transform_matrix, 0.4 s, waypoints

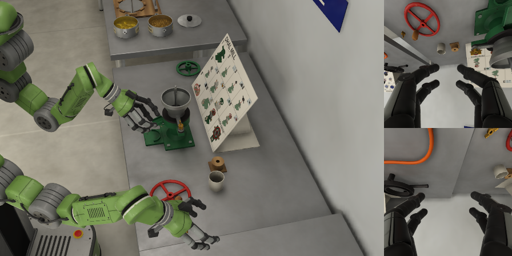R 722 -310 250, 66 24 -71, -34 94 0, 89, tips 19 -52 147, 18 53 147, -18 53 147, -18 -52 147. L 542 80 264, 74 -6 -67, 8 100 0, 34, tips 18 25 146, 18 -25 146, -18 -25 147, -18 25 147. Base. Camera 697 -964 1290, -1 70 -71, 100 3 1
right matrix: -0.669 -0.335 0.664 0.722 -0.237 0.942 0.238 -0.310 -0.705 0.002 -0.709 0.250; gripper: 0.089; thumb: 0.019 -0.052 0.147; index: 0.018 0.053 0.147; middle: -0.018 0.053 0.147; ring: -0.018 -0.052 0.147
left matrix: -0.670 0.084 0.737 0.542 0.057 0.996 -0.062 0.080 -0.740 0.001 -0.673 0.264; gripper: 0.034; thumb: 0.018 0.025 0.146; index: 0.018 -0.025 0.146; middle: -0.018 -0.025 0.147; ring: -0.018 0.025 0.147
base: 0.000 0.000 0.000

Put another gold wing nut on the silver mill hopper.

right matrix: -0.669 -0.335 0.663 0.722 -0.236 0.942 0.238 -0.311 -0.705 0.003 -0.709 0.250; thumb: 0.019 -0.053 0.147; ring: -0.018 -0.053 0.147
left matrix: -0.647 0.094 0.757 0.594 0.062 0.996 -0.071 -0.055 -0.760 0.001 -0.650 0.209; thumb: 0.019 0.026 0.147
